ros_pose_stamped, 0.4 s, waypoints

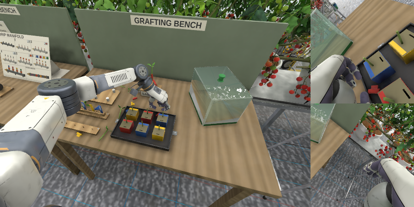R 393 -517 355, 0 0 -100, 100 0 0, 96, tips 15 -12 123, 21 106 124, 4 106 125, -13 107 122, -28 104 102. L 627 133 53, 0 0 -100, 4 100 0, 15, tips 17 -26 107, 17 -68 108, 6 -44 74, -10 -40 66, -21 -39 60. Base. Head 15 45. Camera 129 21 609, 68 18 -71, 26 -97 0
right_pose: {position: {x: 0.3926, y: -0.5172, z: 0.3551}, orientation: {x: 0.707, y: 0.707, z: 0.000, w: 0.000}}
right_gripper: {position: 0.0960}
right_thumb: {thumb_x: 0.0149, thumb_y: -0.0120, thumb_z: 0.1231}
right_index: {index_x: 0.0211, index_y: 0.1056, index_z: 0.1242}
right_middle: {middle_x: 0.0039, middle_y: 0.1063, middle_z: 0.1253}
right_ring: {ring_x: -0.0126, ring_y: 0.1067, ring_z: 0.1216}
right_little: {little_x: -0.0281, little_y: 0.1044, little_z: 0.1022}
left_pose: {position: {x: 0.6274, y: 0.1326, z: 0.0532}, orientation: {x: 0.019, y: 1.000, z: -0.001, w: 0.001}}
left_gripper: {position: 0.0150}
left_thumb: {thumb_x: 0.0168, thumb_y: -0.0259, thumb_z: 0.1065}
left_index: {index_x: 0.0171, index_y: -0.0681, index_z: 0.1078}
left_middle: {middle_x: 0.0060, middle_y: -0.0436, middle_z: 0.0744}
left_ring: {ring_x: -0.0097, ring_y: -0.0400, ring_z: 0.0657}
left_little: {little_x: -0.0210, little_y: -0.0390, little_z: 0.0597}
base: {forward: 0.0000, left: 0.0000, turn_left: 0.000}
head: {pan: 0.258, tilt: 0.784}

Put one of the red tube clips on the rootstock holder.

right_pose: {position: {x: 0.3927, y: -0.5172, z: 0.3552}, orientation: {x: 0.707, y: 0.707, z: 0.000, w: 0.000}}
left_pose: {position: {x: 0.6279, y: 0.1345, z: 0.0070}, orientation: {x: 0.019, y: 1.000, z: 0.004, w: 0.000}}
left_gripper: {position: 0.0157}
left_thumb: {thumb_x: 0.0168, thumb_y: -0.0256, thumb_z: 0.1066}
left_index: {index_x: 0.0166, index_y: -0.0691, index_z: 0.1083}
left_middle: {middle_x: 0.0060, middle_y: -0.0437, middle_z: 0.0751}
left_ring: {ring_x: -0.0098, ring_y: -0.0401, ring_z: 0.0655}
left_little: {little_x: -0.0205, little_y: -0.0389, little_z: 0.0600}
base: {forward: 0.0001, left: -0.0001, turn_left: 0.000}
